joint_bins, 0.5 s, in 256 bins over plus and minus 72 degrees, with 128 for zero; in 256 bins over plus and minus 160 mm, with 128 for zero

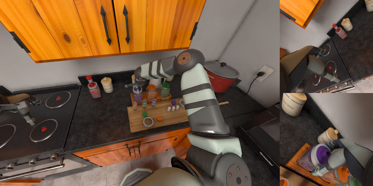R joints 123 22 32 89 43 6 -5, 615 -249 143, 0 0 -100, 93 -36 0, 81, tips 13 -11 103, 21 89 104, 6 89 105, -8 33 53. L joints 170 35 31 119 48 -16 -18, 471 232 351, 0 0 -100, -100 0 0, 81, tips 13 10 103, 18 -89 104, 3 -89 105, -11 -90 102. Torso joints 826. Base. Camera 127 -34 669, 62 -30 -73, -43 -90 0

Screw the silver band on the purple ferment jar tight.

122 144 113 104 63 67 22 255 128 132 129 128 124 129 128 124 128 128 128 128 128 128 128 128 128 128 128 255 128 128 128 128 128 128 128 128 128 128 128 128 127 128 128 128
